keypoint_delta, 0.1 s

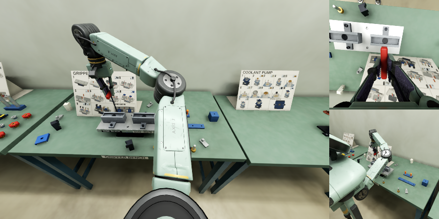R -282 302 484, 0 100 0, -100 0 -5, 15. Base. Head 1 41. Camera 538, 0 65 76, 100 0 0

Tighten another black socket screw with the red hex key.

R500501501483500506516500493 B500500500
